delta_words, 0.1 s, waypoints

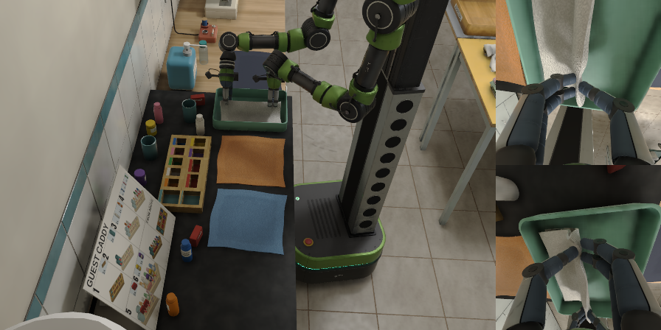R -58 1344 1565, -1 99 -11, 6 11 99, 1, tips 0 -8 142, 12 11 145, -12 9 144. L 128 1344 1558, -1 99 -11, 6 11 99, 0, tips 0 8 142, 12 -10 144, -12 -9 144. Base. Camera 1416, 2 74 67, 100 -2 0

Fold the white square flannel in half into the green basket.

R left 1 down 16 away 16 tipnear 1 close 1t500521488i500479490m500481491 L left 1 down 15 away 16 tipnear 1 close 1t500478487i500519491m500517491 B500499500
